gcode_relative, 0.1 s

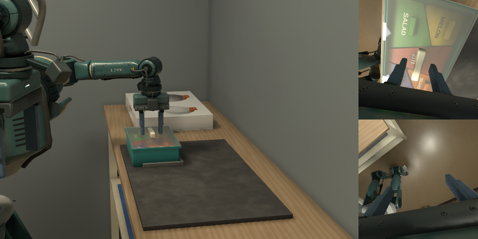R 291 -442 335, 0 0 -100, 0 -100 0, 110. L 308 502 98, 0 0 -100, 94 33 0, 47. Base. Camera 643 -1170 603, -14 95 -26, 99 15 0

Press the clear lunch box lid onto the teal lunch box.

T2 G91 G1 X0.2 Y0.1 Z0.4 A0.0 B0.0 C0.0 S51.0
